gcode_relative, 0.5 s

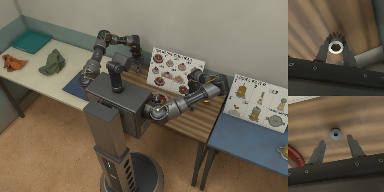R 471 -300 64, 1 0 -100, 10 -99 0, 54. L 600 253 74, 0 0 -100, 78 -62 0, 33. Base. Camera -710 -721 1565, 54 39 -75, 52 -85 -6

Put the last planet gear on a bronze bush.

T2 G91 G1 X-71.4 Y-84.9 Z23.9 A0.3 B0.2 C6.8 S0.4
